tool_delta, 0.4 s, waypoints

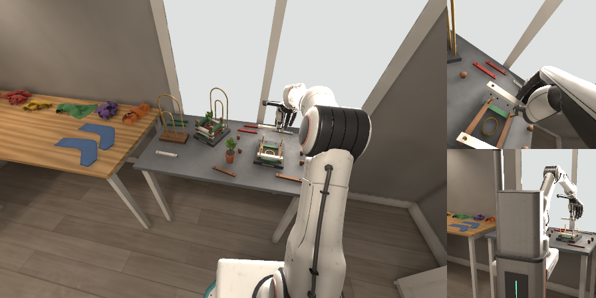R 303 603 780, 3 100 -1, 25 1 97, 12, tips 22 51 176, 30 84 178, 6 84 178, -18 78 172, -39 82 155. Base. Camera 792, 0 70 71, 100 0 0

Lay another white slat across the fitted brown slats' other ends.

R476505523500500500488t501518494i499488496m500493497 B500500500
